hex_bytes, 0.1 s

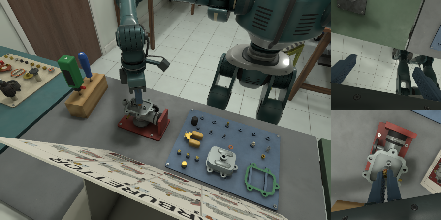R -85 442 465, 0 100 0, 18 0 -98, 7. L 642 256 314, 0 100 0, -93 0 37, 110. Base. Camera 563, 0 73 68, 100 0 0

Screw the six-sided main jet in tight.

8008008007FF7FCACAFFF800800800800800800000800800800
